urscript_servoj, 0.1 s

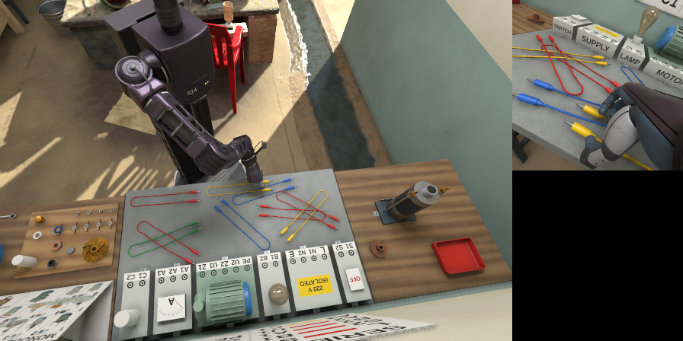R joints 71 -2 -138 95 -155 80 -4, 413 47 31, 22 30 -93, 81 -58 0, 23, tips 13 13 92, 14 60 91, 5 37 62, -9 34 55, -18 33 50. Torso joints 787. Base. Camera 698 -320 1026, -31 34 -89, 70 72 3
servoj([1.2324, -0.0291, -2.4111, 1.6646, -2.7018, 1.3904, -0.0619])
rq_move(183)
set_thumb([0.013, 0.013, 0.092])
set_index([0.014, 0.060, 0.091])
set_middle([0.005, 0.037, 0.062])
set_ring([-0.009, 0.034, 0.055])
set_little([-0.018, 0.033, 0.050])
set_torso([0.787])
set_base([0.000, 0.000, 0.0000])

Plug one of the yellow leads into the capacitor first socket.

servoj([1.2237, -0.0353, -2.4080, 1.6493, -2.6966, 1.3904, -0.0614])
rq_move(197)
set_thumb([0.013, 0.017, 0.091])
set_index([0.014, 0.056, 0.092])
set_ring([-0.009, 0.034, 0.056])
